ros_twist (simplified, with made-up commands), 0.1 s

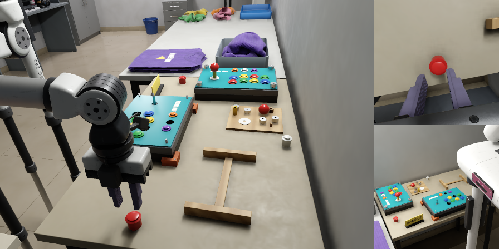R 733 -241 73, 0 -1 -100, 99 15 -1, 31. Base. Camera 1004 -554 480, -33 78 -52, 93 35 -7

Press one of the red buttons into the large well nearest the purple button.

twist: {linear: {x: 0.009, y: -0.001, z: -0.078}, angular: {x: 0.00, y: 0.00, z: 0.00}}
gripper: {position: 0.031}
cmd_vel: {linear: {x: 0.000, y: 0.000}, angular: {z: 0.00}}
